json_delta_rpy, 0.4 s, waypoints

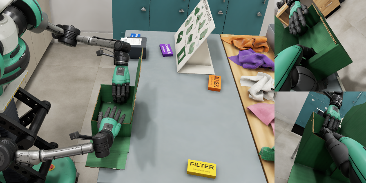R 457 -112 809, -9 47 -88, 14 88 46, 27, tips 49 106 74, 26 141 100, 5 154 102, -18 145 97, -40 123 84. L 473 117 822, 0 -6 -100, -3 100 -6, 39, tips 15 -32 124, 21 -85 125, 4 -87 125, -12 -85 122, -27 -80 109. Base. Camera 638 -1042 1719, -5 80 -60, 100 8 2

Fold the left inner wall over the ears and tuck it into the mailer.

{"right": {"position": {"x": -2.0, "y": 0.0, "z": -13.3}, "rotation": {"roll": -0.2, "pitch": 0.7, "yaw": 0.1}, "grip": 0.30, "thumb": {"thumb_x": 1.3, "thumb_y": -1.7, "thumb_z": 2.3}, "index": {"index_x": -0.1, "index_y": 2.2, "index_z": -3.4}, "middle": {"middle_x": 0.0, "middle_y": 0.5, "middle_z": -0.4}, "ring": {"ring_x": -0.8, "ring_y": 0.3, "ring_z": 0.5}, "little": {"little_x": -0.1, "little_y": -0.1, "little_z": 1.0}}, "left": {"position": {"x": 1.7, "y": 1.8, "z": 1.4}, "rotation": {"roll": 0.0, "pitch": 0.2, "yaw": 0.1}, "thumb": {"thumb_x": 0.0, "thumb_y": -1.3, "thumb_z": 0.0}, "index": {"index_x": -0.5, "index_y": 1.0, "index_z": 0.0}, "middle": {"middle_x": 0.0, "middle_y": 0.1, "middle_z": 0.0}, "ring": {"ring_x": 0.0, "ring_y": 0.5, "ring_z": 0.0}, "little": {"little_x": -0.9, "little_y": 1.6, "little_z": 0.4}}, "base": {"forward": 0.0, "left": 0.2, "turn_left": 0.0}}
